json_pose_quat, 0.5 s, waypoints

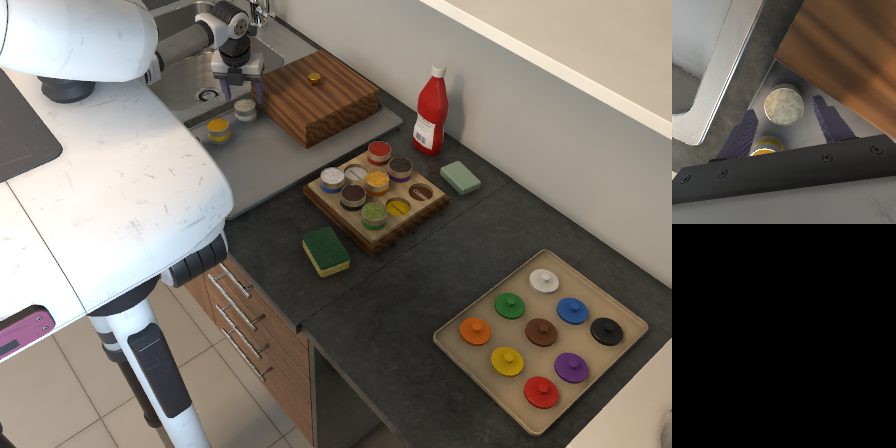R 645 490 71, 12 11 -99, 71 -71 0, 68. Base. Camera 52 -574 951, 43 51 -75, 77 -63 1
{"arm": {"position": [0.645, 0.490, 0.071], "rotation": [0.030, -0.921, -0.381, -0.076], "gripper": 0.068}, "base": [0.000, 0.000, 0.000]}

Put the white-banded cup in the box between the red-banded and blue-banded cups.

{"arm": {"position": [0.644, 0.491, 0.039]}}
